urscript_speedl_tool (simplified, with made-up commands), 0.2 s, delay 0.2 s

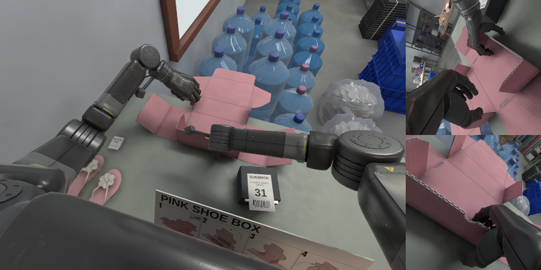R 62 646 363, -4 99 -11, 31 12 94, 64, tips 14 7 124, 21 86 125, 4 87 125, -12 87 122, -28 89 109. L -60 542 525, 12 94 33, -92 -2 39, 26, tips 15 -26 124, 21 -67 125, 4 -67 125, -13 -68 122, -28 -70 109. Base. Head 17 56. Camera 667, 0 83 56, 100 0 0

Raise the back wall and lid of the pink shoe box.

right: speedl(in_tool([0.000, 0.000, 0.000, 0.00, 0.00, 0.00]), a=5)
right: rq_move(63)
right: set_thumb([0.005, 0.001, 0.000])
right: set_index([0.000, 0.000, 0.000])
right: set_middle([0.000, 0.000, 0.000])
right: set_ring([0.000, 0.000, 0.000])
right: set_little([0.000, 0.000, 0.000])
left: speedl(in_tool([-0.067, 0.006, 0.132, -0.04, -0.22, -0.01]), a=5)
left: rq_move(187)
left: set_thumb([0.000, 0.000, 0.000])
left: set_index([0.000, 0.000, 0.000])
left: set_middle([0.000, 0.000, 0.000])
left: set_ring([0.000, 0.000, 0.000])
left: set_little([0.000, 0.000, 0.000])
set_base([0.000, 0.000, 0.00])
set_head([0.00, 0.00])
